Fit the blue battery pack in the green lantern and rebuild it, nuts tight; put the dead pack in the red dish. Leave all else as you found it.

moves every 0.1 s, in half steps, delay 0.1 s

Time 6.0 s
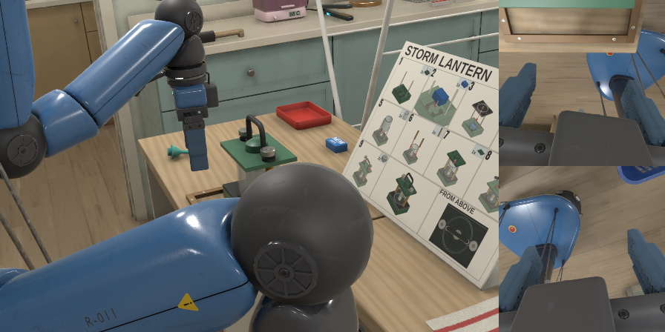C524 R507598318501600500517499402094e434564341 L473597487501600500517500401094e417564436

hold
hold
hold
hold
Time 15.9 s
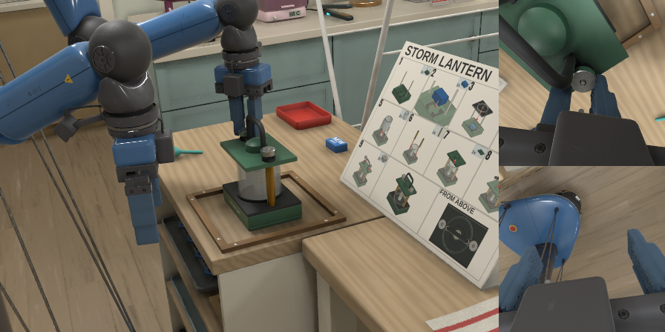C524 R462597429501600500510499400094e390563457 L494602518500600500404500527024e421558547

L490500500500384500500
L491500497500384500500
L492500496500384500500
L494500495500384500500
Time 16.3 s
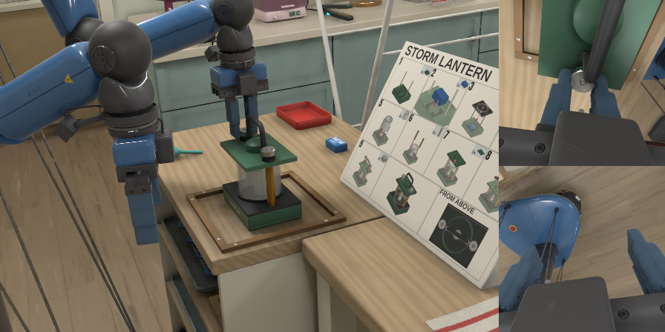C524 R462597429501600500510499400094e390563457 L492602518500600500418500442024e420559548

L494500495500392500511
L497500495500434500500
L499500498500486500500
L501500504500546500500
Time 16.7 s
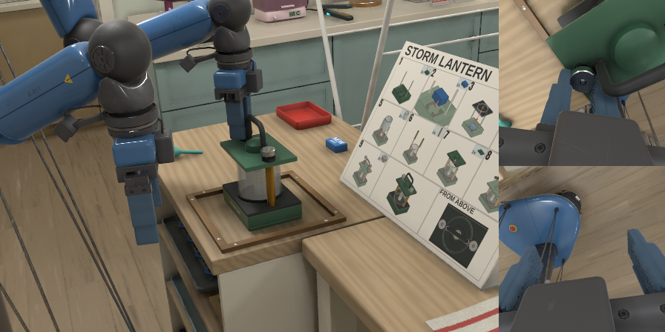C524 R462597428501600500510499400094e390563457 L492602516500600500467500406031e419559547

L503500508500592500500
L506500505500612500500
L508500504500616500500
L509500503500616500500
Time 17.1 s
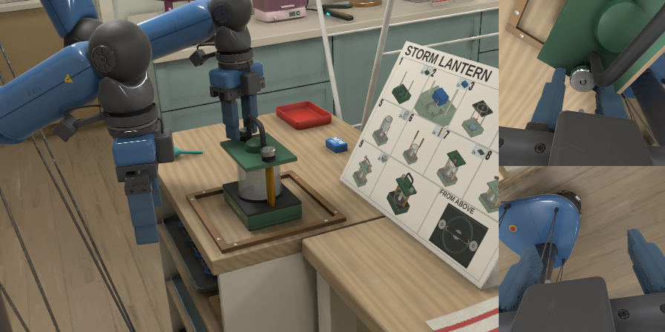C524 R462597429501600500510499400094e390563457 L492602518500600500414500448035e420558548

L508500502500616500500
L507498500500616500500
L507498500500608500480
L504498499502566499500
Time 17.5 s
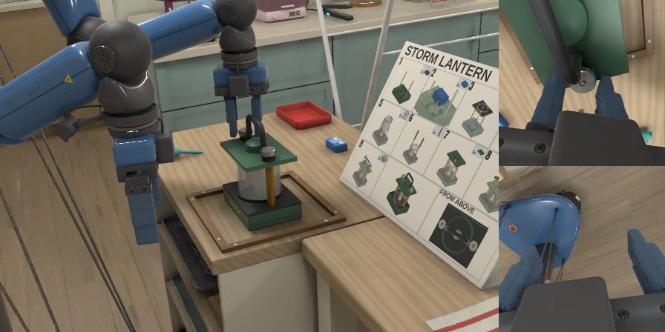C524 R462597428501600500510499400094e390563457 L494602518500600500406500533035e422558547

L502500499502514499500
L496500501500454500500
L492500503500406500500
L491500501500388500500
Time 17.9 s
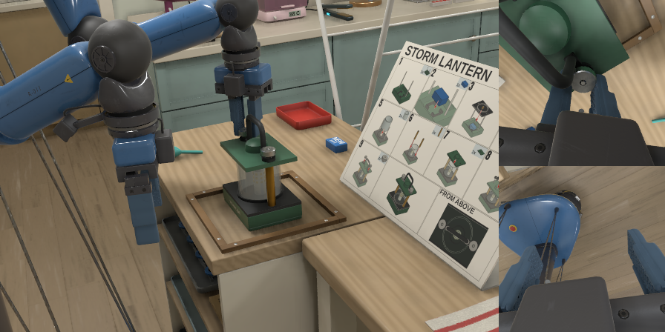C524 R462597428501600500510499400094e390563457 L494602518500600500404500527023e421558547

L490500500500384500500
L491500497500384500500
L492500496500384500500
L494500495500384500500
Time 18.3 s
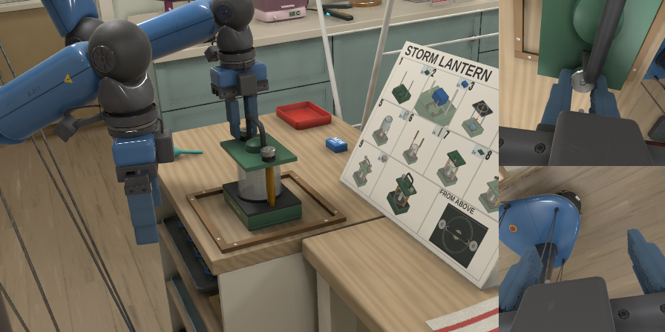C524 R462597429501600500510499400094e390563457 L492602518500600500418500442023e420558548

L495500493500392500512
L498500497500434500500
L500500500500488500500
L501500504500546500500
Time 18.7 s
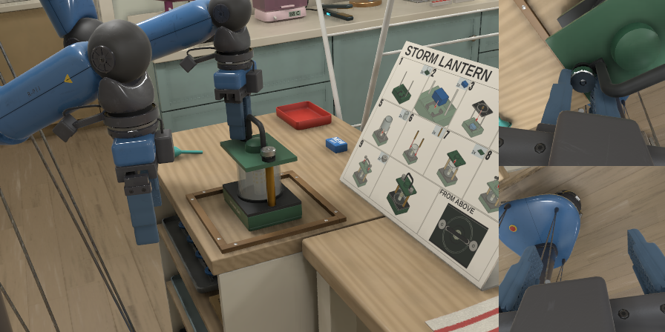C524 R462597428501600500510499400094e390563457 L492602516500600500467500406024e420559547

L505498507500592500500
L506498505500612500500
L506500505500614500500
L507500503500616500500
